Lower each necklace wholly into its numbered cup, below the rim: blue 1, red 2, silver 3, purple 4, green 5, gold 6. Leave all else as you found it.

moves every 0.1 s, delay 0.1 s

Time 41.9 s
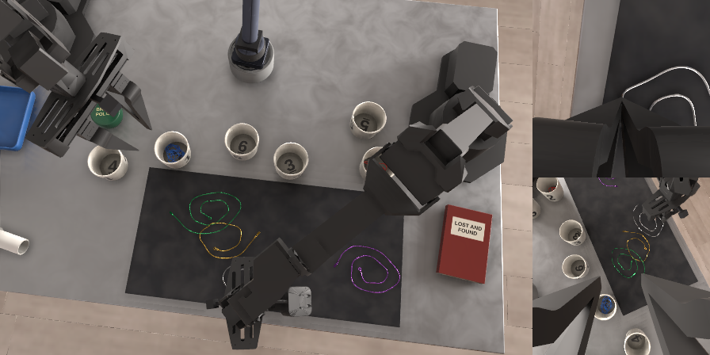C576 R456626291533592480455496411031 L486704237493600495506506600000

L497438493497499513500
L498425494497499516500
L500418496497499518500
L501414498497498519500
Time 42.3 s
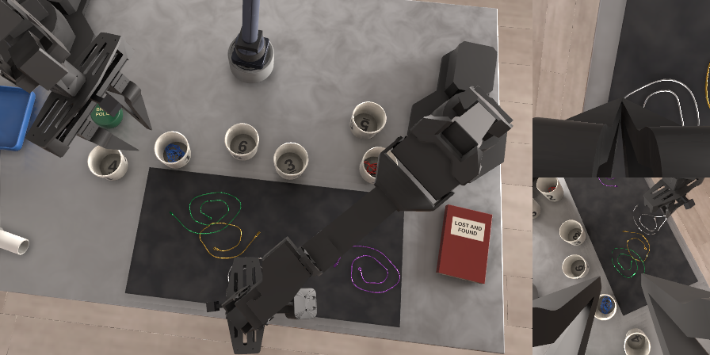C576 R456626291533592480455496411031 L485695236484599495506506600000

L502412499497498520500
L504412502498498519500
L506412504498498518500
L510413507498497515500
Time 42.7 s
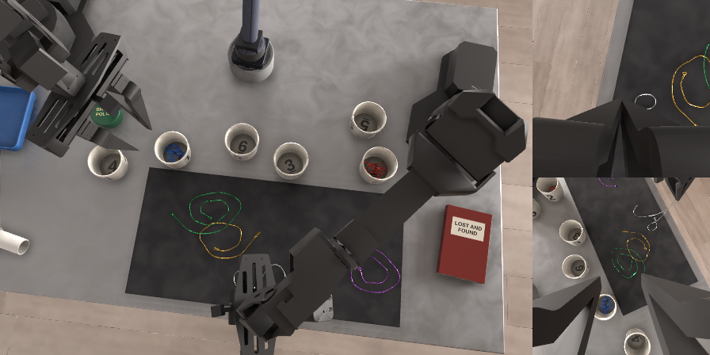C576 R456626291533592480455496411031 L485674237468595495503507600000

L515414509497497513500
L520416511497496509500
L524418511497496506500
L524421512497496504500
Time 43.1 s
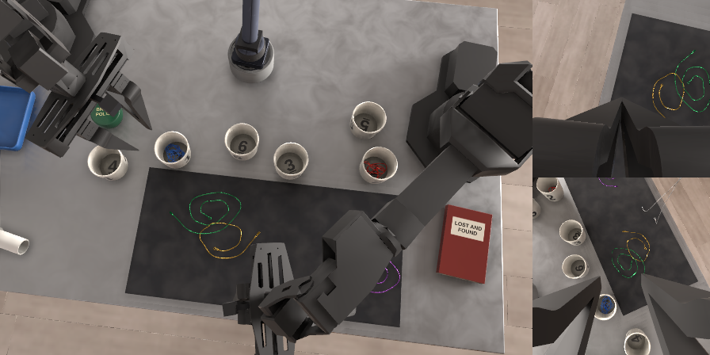C576 R456626291533592480455496411031 L489654239458591494499506600000

L523424512496496503500
L520433511
L517443509496497503500
L512457507
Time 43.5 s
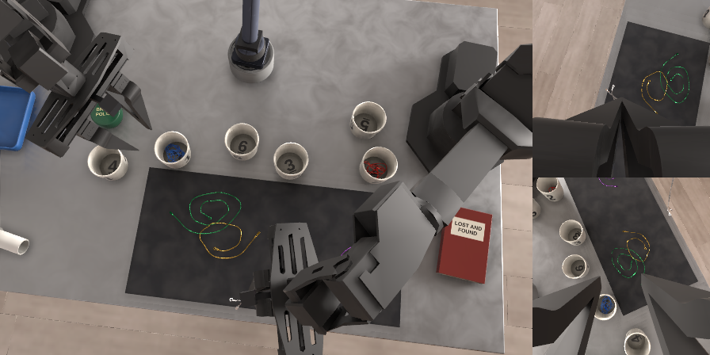C576 R456626291533592480455496411031 L495637243459591493496506600000

hold
L505474502497499504500
hold
L503478501
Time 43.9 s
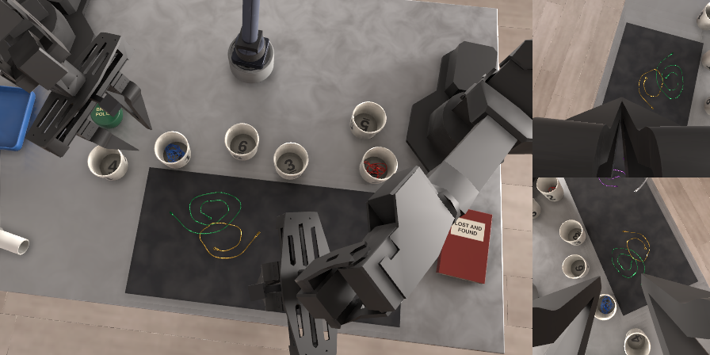C576 R456626291533592480455496411031 L497632244459591492495506600000

hold
hold
hold
hold
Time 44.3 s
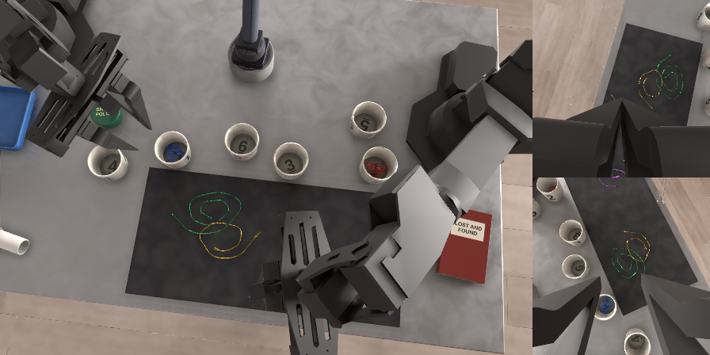C576 R456626291533592480455496411031 L497631244459591492495506600000

hold
hold
hold
hold
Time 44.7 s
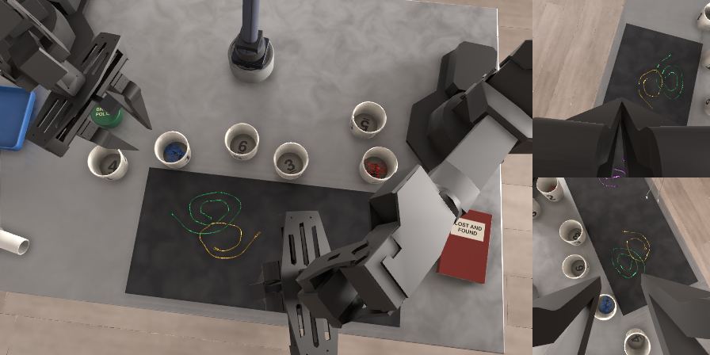C576 R456626291533592480455496411031 L497631244459591492495507600000

hold
hold
hold
hold
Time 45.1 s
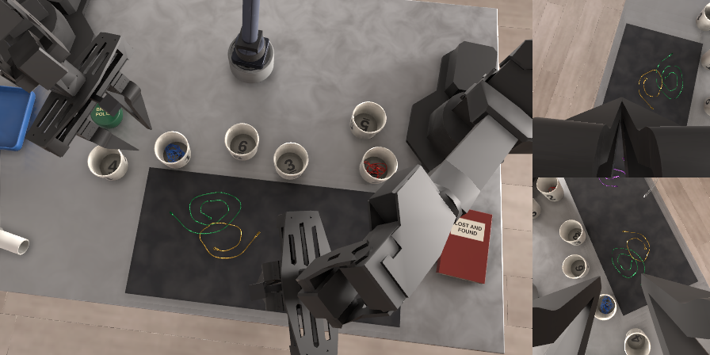C576 R456626291533592480455496411031 L497631244459591492495507600000

hold
hold
hold
hold
